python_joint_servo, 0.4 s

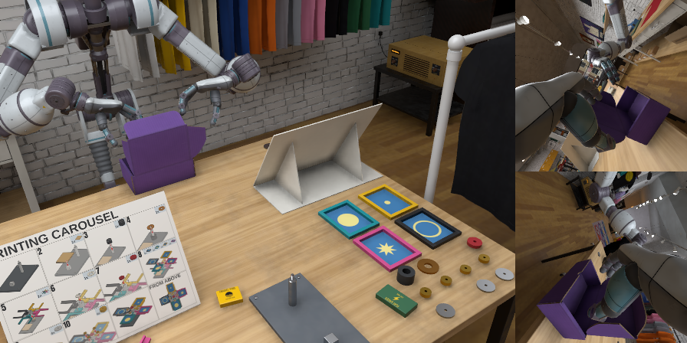R joints 37 46 -25 130 74 -60 -63, 557 -88 167, 57 25 -78, -21 96 16, 85, tips 21 5 153, 30 111 155, 6 111 154. L joints 42 39 -14 105 107 -76 -86, 640 157 204, 37 -57 -74, 35 82 -45, 95, tips 22 0 153, 30 -115 155, 6 -115 155. Torso joints 520. Base. Camera 2092 -444 907, -74 43 -52, 52 85 -4
right.servo_j([0.638, 0.798, -0.430, 2.272, 1.293, -1.051, -1.102])
right.gripper.move(0.085)
right.move_thumb(0.021, 0.005, 0.153)
right.move_index(0.030, 0.111, 0.155)
right.move_middle(0.006, 0.111, 0.154)
left.servo_j([0.740, 0.679, -0.237, 1.836, 1.872, -1.320, -1.508])
left.gripper.move(0.095)
left.move_thumb(0.022, 0.000, 0.153)
left.move_index(0.030, -0.115, 0.155)
left.move_middle(0.006, -0.115, 0.155)
torso.move(0.520)
base.move(0.000, 0.000, 0.000)

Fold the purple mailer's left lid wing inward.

right.servo_j([0.684, 0.626, -0.577, 2.225, 0.804, -1.132, -0.812])
right.gripper.move(0.086)
right.move_index(0.030, 0.110, 0.155)
left.servo_j([0.698, 0.586, -0.119, 1.673, 2.070, -1.323, -1.592])
left.move_index(0.030, -0.116, 0.155)
left.move_middle(0.006, -0.116, 0.155)
